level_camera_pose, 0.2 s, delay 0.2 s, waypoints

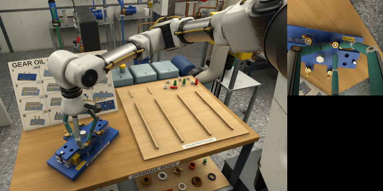R -209 536 499, -1 100 0, -78 -1 -63, 24, tips 0 -18 199, 17 9 200, -16 9 200. Base. Camera 1483, 0 56 83, 100 -1 0
R448634375499600500422499437024t500500500i500500500m500500500 B500500500

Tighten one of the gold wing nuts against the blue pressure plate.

R448634375500600499414500449026t500494501i470503490
